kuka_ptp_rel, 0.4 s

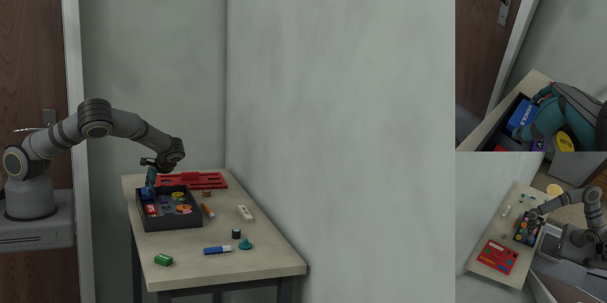R joints 39 55 59 100 -1 54 -75, 412 162 59, -31 9 -95, 2 100 8, 35, tips 13 5 105, 13 69 105, 5 38 53. Torso joints 510. Base. Camera 222 -1632 703, 24 93 -28, 97 -24 1

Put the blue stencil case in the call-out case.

PTP_REL {A1 -0.51, A2 0.66, A3 -0.39, A4 -0.28, A5 -0.42, A6 0.13, A7 -0.54}
GRIP(19.8)
